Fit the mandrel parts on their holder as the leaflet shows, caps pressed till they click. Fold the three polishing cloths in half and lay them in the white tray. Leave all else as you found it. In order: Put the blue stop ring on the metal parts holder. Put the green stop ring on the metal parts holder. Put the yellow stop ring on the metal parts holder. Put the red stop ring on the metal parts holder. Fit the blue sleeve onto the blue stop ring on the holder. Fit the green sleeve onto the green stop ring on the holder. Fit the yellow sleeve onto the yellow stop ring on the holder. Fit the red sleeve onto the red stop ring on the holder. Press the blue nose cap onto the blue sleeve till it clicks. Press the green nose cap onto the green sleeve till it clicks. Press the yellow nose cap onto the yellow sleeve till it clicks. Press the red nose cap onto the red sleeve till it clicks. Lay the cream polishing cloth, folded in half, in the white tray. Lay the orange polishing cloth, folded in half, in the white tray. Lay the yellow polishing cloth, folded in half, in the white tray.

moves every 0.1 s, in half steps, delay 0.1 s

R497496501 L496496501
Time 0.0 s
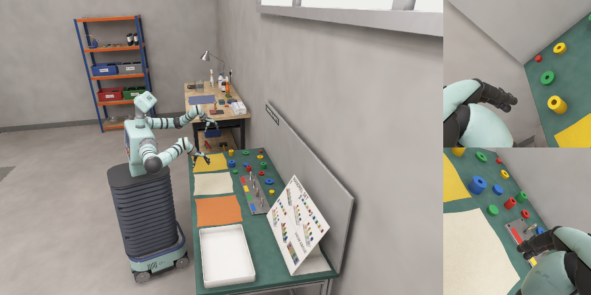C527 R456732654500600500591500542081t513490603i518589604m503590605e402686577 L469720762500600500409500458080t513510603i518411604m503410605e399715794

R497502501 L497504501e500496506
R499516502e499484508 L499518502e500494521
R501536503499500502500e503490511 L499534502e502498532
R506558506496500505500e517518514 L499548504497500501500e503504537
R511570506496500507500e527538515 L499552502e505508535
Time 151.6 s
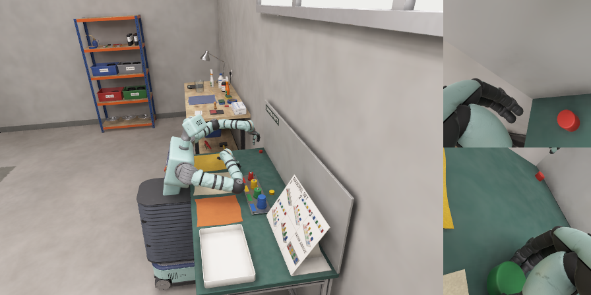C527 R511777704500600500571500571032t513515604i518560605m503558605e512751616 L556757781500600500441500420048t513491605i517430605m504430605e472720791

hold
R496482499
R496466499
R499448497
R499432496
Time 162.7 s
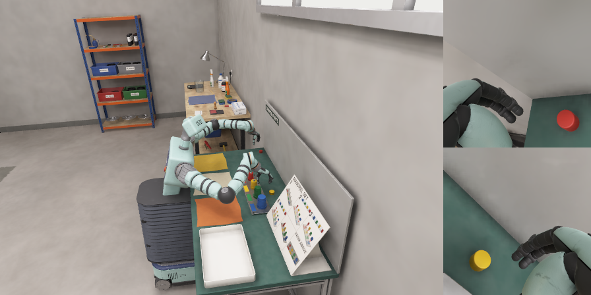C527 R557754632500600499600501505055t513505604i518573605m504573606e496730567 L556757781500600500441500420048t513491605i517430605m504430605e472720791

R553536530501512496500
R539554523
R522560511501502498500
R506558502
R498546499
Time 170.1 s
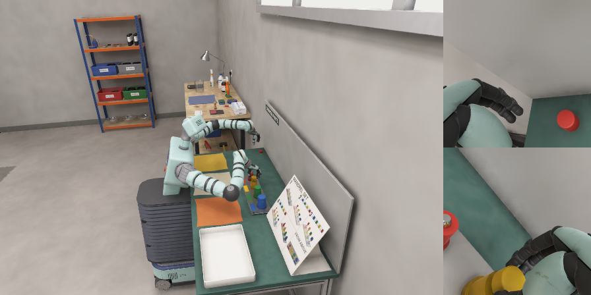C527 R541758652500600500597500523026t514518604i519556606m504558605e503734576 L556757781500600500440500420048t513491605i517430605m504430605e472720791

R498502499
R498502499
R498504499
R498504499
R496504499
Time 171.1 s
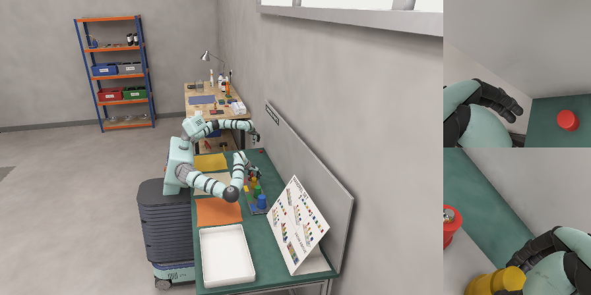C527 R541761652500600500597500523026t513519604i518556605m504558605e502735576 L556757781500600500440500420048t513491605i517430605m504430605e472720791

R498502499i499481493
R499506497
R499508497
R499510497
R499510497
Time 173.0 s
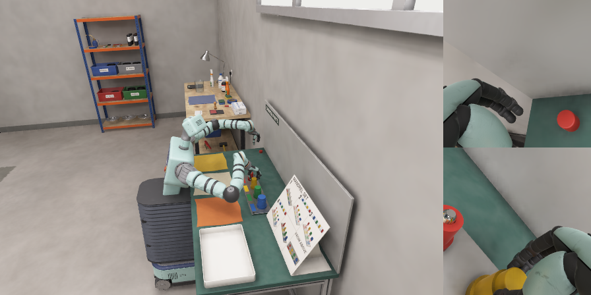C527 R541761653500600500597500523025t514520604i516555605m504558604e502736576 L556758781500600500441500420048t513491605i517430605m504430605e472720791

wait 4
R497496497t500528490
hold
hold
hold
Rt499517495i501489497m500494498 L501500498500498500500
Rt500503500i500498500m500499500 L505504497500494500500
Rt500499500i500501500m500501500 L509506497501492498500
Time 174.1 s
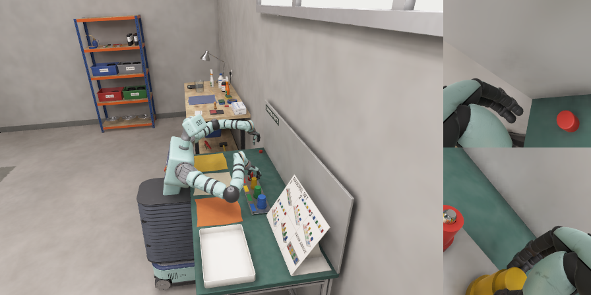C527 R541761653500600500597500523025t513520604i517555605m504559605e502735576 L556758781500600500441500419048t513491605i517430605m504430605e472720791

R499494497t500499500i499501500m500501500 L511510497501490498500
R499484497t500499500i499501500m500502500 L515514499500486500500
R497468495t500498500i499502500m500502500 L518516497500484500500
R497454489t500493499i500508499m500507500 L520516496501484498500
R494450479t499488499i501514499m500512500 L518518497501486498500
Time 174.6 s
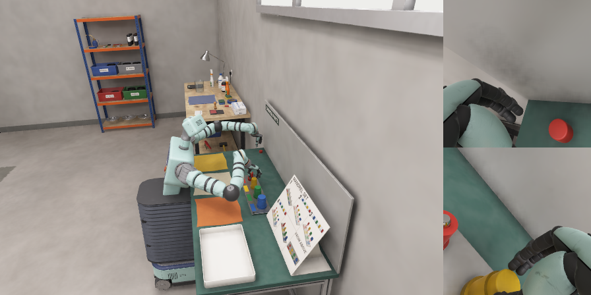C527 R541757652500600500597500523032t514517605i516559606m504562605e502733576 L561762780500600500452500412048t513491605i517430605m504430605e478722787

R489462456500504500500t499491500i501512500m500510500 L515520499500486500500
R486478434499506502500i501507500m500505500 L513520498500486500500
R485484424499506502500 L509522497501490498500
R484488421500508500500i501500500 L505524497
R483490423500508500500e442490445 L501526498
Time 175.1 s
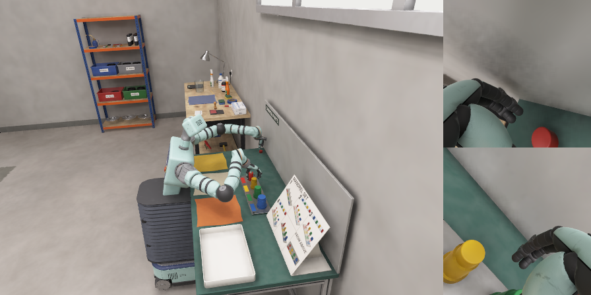C527 R538750637500600500598500519053t512507604i517572605m504572605e494726565 L565769780500600500462500407048t513491605i517430605m504430605e483725781

R485488424498506499500 L498526499
R486490432497506501500 L497524501
R487492443 L497518501
R489492456500504500500 L498514499
R493494468 L498510499
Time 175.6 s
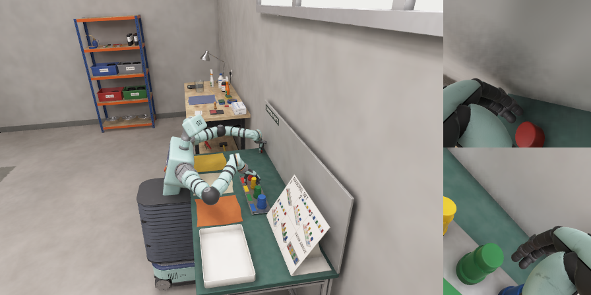C527 R534748619500600500599500514053t512506604i518572605m504572605e476719552 L566776780500600500462500407048t513491605i517430605m504430605e484729780

R497496484
R497496495
hold
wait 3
L496496501
L495498503
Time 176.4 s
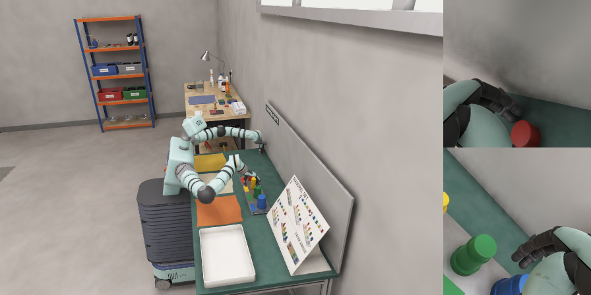C527 R534747616500600500599500513053t512506604i518572605m504572605e471716549 L566777780501600500462500407048t513491605i517430605m504430605e484730780

L495498503
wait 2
Lt500498500i500502500m500502500
Lt500496500i500505500m500505500
Lt500496500
Lt500496500i500505500m500505500
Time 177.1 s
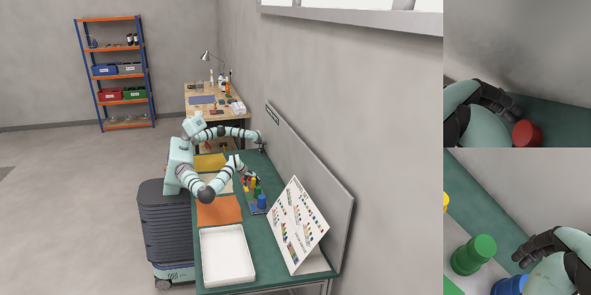C527 R534747616500600500599500513053t512506604i518572605m504572605e471716550 L565777780501600500462500407045t513490605i517432605m504432605e483730780

Lt500496500i500505500m500505500
Lt500496500i500505500m500505500
Lt499495500i500505500m500505500
Lt499495500i500505500m500505500
Lt500495500i500505500m500505500
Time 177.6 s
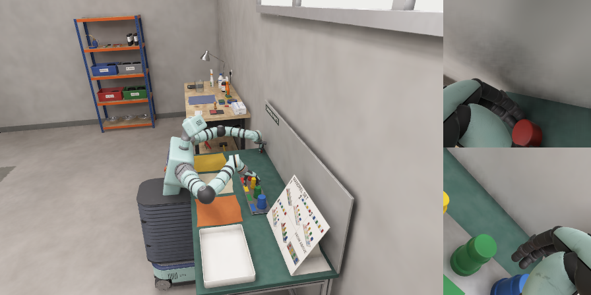C527 R534747616500600500599500513053t512506604i518572605m504572605e471716550 L565777780501600500462500407031t513484605i517440605m504440605e483730780

Lt500495500i500505500m500505500
Lt500494500i500506500m500505500
Lt500499500i501500500m500505500
Lt500494499i500504499m500501500
Lt501486496i500508497m500502498
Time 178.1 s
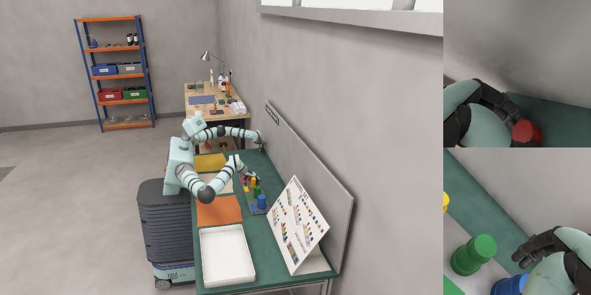C527 R534747616500600500599500513053t512506604i518572605m504572605e471716550 L565777780501600500462500407023t512481605i518444606m504446606e483730780

Lt502482495i499511497m500503498
Lt502484495m500504498
Lt502484495i499512496m500506498
hold
Li500513496
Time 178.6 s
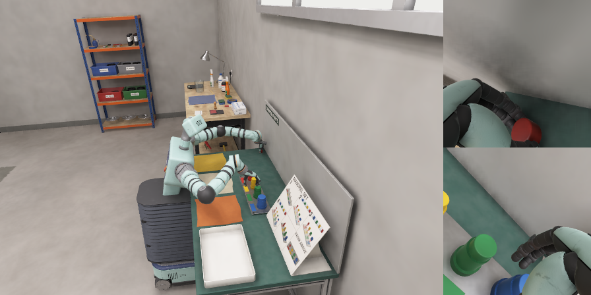C527 R534747616500600500599500513053t512506604i518572605m504572605e471716550 L565777780501600500462500407021t513478604i517444605m504446605e483730780

Lt501483495
hold
Lt502482495
L494484498i499513496
L489470494
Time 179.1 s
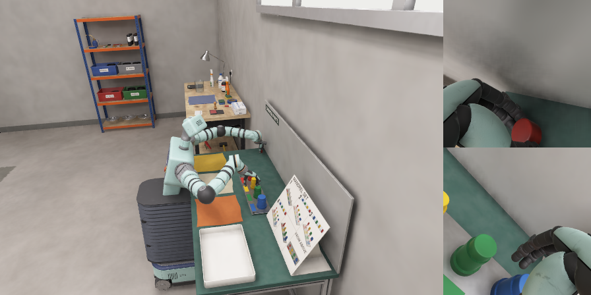C527 R534747616500600500599500513053t512506604i518572605m504572605e471716550 L565777780500600500462500407020t512479604i518445605m503446605e483730780

L482456490
L478446484500502500500
L472444470501514503500t502480494m500506498
L464448455501524503500t503478493i499515495
L462452443500528500500
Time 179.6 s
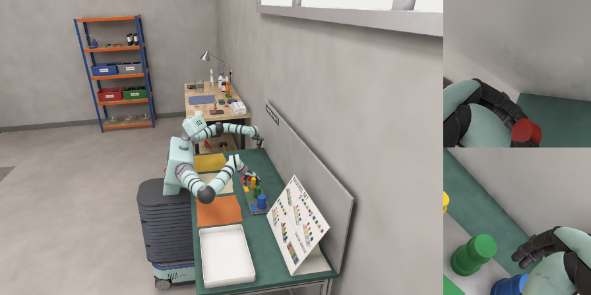C527 R534747616500600500599500513053t512506604i518572605m504572605e471716549 L560765775500600501456501410020t512478604i518445605m503446605e481724784

L463456440497528501500
L469466441497528501500
L478476445499528502500
L485486443499528502500
L486490439499530502500
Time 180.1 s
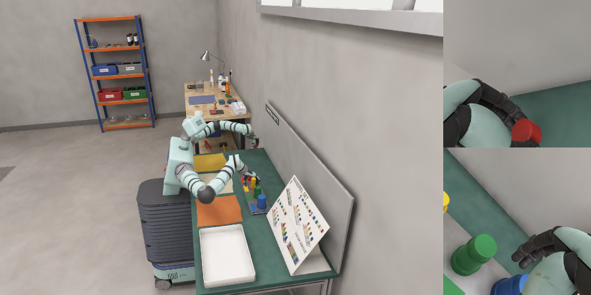C527 R533747616500600500599500513053t512506604i518572605m504572605e471716550 L552756759500600501434501425020t513478604i517445605m503446605e476719788

L485492436500530500500
L486494434498530499500
L486494434497530501500
L485494436499530502500
L486494434500532500500
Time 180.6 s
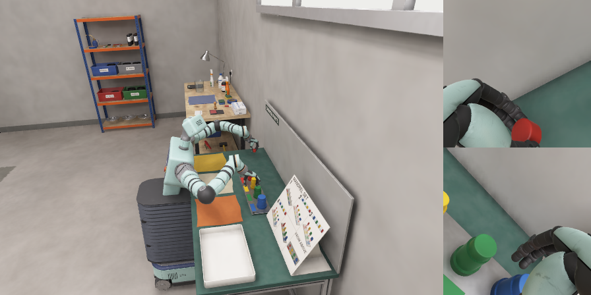C527 R534747616500600500599500513053t512506604i518572605m504572605e471716550 L548755741500600501415500447020t513478604i517445605m503446605e479720786

L487492435498532499500t501479493
L487492435498530499500
L485494436500530500500
L485494436500530500500
L487492437498530499500
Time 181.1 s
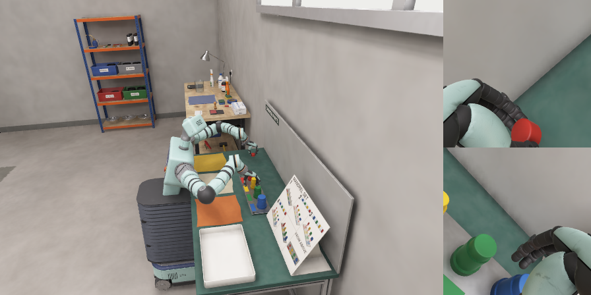C527 R534747615500600500599500513053t512506604i518572605m504572605e471716550 L545754723500600501403500474020t512478604i517445605m503446605e483721781

L486494439497530501500
L487494443499530502500
L488496446500530500500
L490496446498530499500
L489496437498524499500
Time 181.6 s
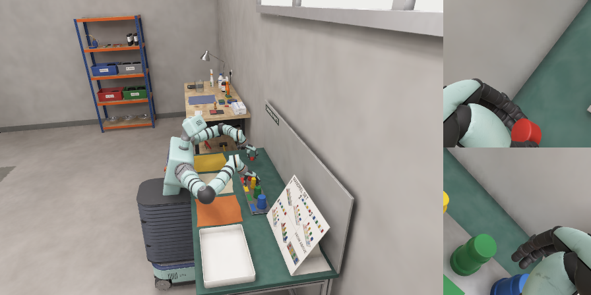C527 R534747615500600500599500513053t512506604i518572605m504572605e471716550 L542754707500600501400500503020t512478604i517445605m503446605e487723775

L486498426500520500500
L487500418500520500500
L487502418498520499500
L488502427498518499500
L491500438498516499500
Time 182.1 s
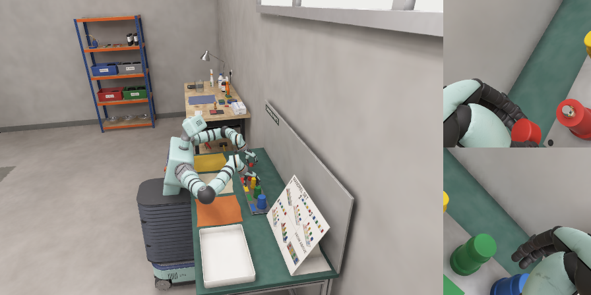C527 R534748615500600500599500513053t512506604i518572605m504572605e471716550 L539754686500600500403500523020t512478604i517445605m503446605e494725763

L492500453498514499500
L492500468498510499500
L495498484
hold
hold
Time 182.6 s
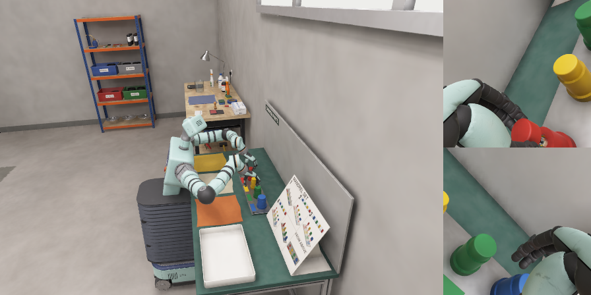C527 R534747615500600500599500513053t512506604i518572605m504572605e471716550 L538755676500600500405500531020t512478604i517445605m503446605e497726754

hold
hold
hold
L497498503m501507497
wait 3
L499498502t503473490i500519493m500509496
L499500502t503472490i500520493
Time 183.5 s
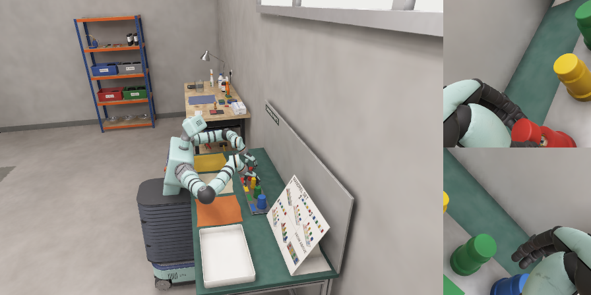C527 R534747615500600500599500513053t512506604i518572605m504572605e471716550 L538755676500600500405500531020t512478604i517445605m504446605e497726755

L497502501t504472489
L497504501503502499500t504471489
L497504501
L497504503500500500500
L497504503
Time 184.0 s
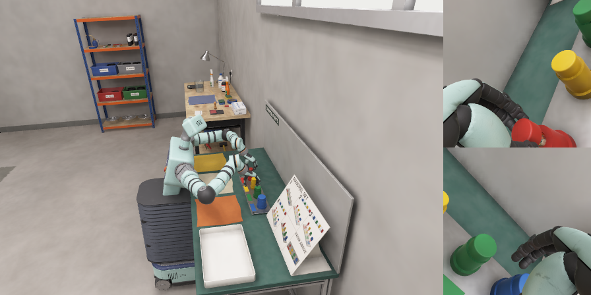C527 R534747615500600500599500513053t512506604i518572605m504572605e471716550 L538757676500600501405500532019t512478604i518446606m503447605e497727754

L497502501
L497502501
L497504501
L497504501
L497504501
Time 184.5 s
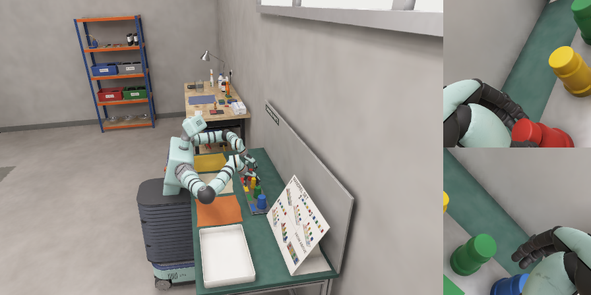C527 R534747615500600500599500513053t512506604i518572605m504572605e471716550 L538759676500600501405500532019t512478604i519446606m503447605e497728755

L497504501
L497502501
L497502501
L497504501t506471489i498520492
L497504501
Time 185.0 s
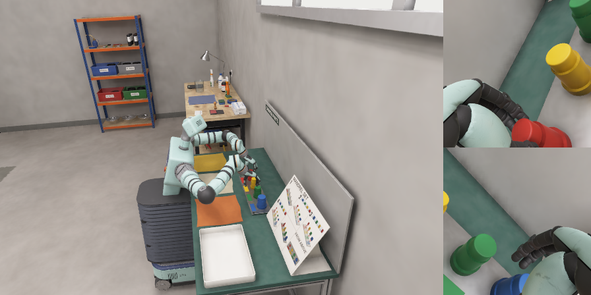C527 R534747615500600500599500513053t512506604i518572605m504572605e471716550 L538760676500600501405500532019t512478604i518446606m503447605e497729755

hold
hold
hold
L497504501
L497506501t502471488i501519492m501507497
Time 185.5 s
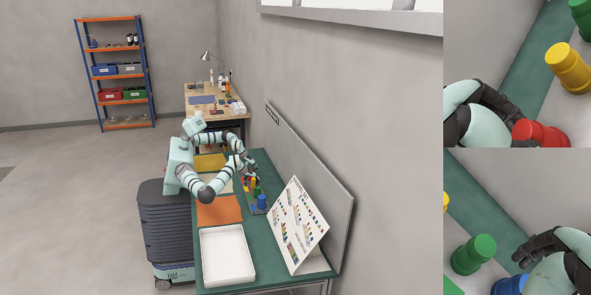C527 R534747615500600500599500513053t512506604i518572605m504572605e471716550 L538761676500600500405500532019t514479605i516445605m503448604e497730755

L497508501
L497510501
L497508501
L498508499
L498510499t501471489
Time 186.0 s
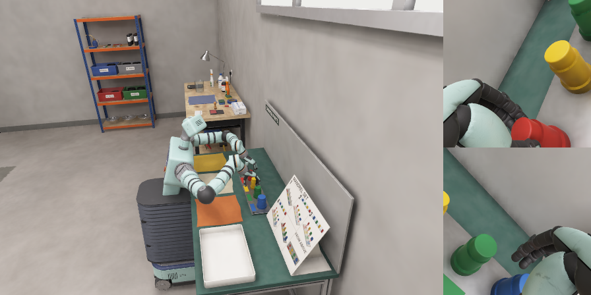C527 R533747615500600500599500513053t512506604i518572605m504572605e471716550 L538761676501600500405500532019t514478604i518445605m504447604e497730755

hold
L497512501
hold
hold
L497498501
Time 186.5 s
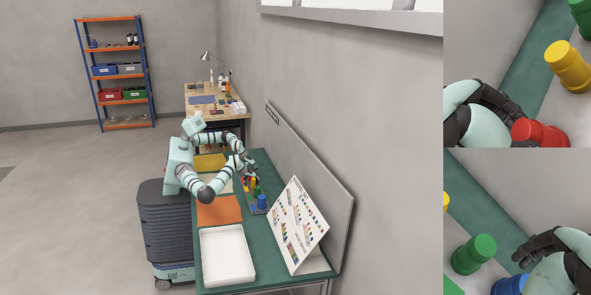C527 R533747615500600500599500513053t512506604i518572605m504572605e471716550 L538762676501600500405501531019t513478604i518446605m504447604e497730755

hold
L497496501
L497492501
hold
hold
hold
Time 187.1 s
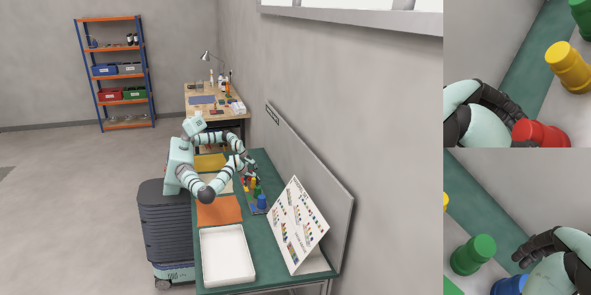C527 R534747615500600500599500513053t512506604i518572605m504572605e471716550 L538761676500600501405500532020t513479604i518446605m504447604e497730755

hold
hold
L497496501
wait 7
Rt500503500i500497500m500497500 Lt502479493i499513496m500506498
Rt500505500i500495500m500495500 Lt500494499i500504499m500502500
Lt500501500i500499500m500499500
Rt500505500m500499500 Lt500501500i500499500m500499500
Rt501514498i500491499m500496499 Lt500501500i500498500m500498500
Rt500503500i500497500m500499500 Lt500502500i500498500m500497500
